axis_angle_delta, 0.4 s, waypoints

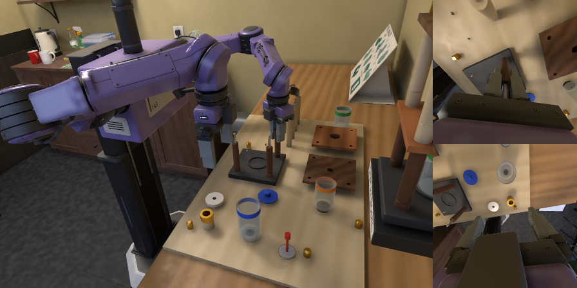R 448 -269 263, 0 0 -100, 0 -100 0, 94. L 510 57 115, 0 0 -100, 82 -57 0, 19. Base. Camera 696 -769 627, -38 76 -53, 92 39 -10

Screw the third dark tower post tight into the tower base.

right position: -0.1 0.0 0.0
left position: -0.1 -0.1 0.0; rotation: 0.00 0.00 -1.00 57.9; gripper: 0.0
base: 0.0 0.0 0.0
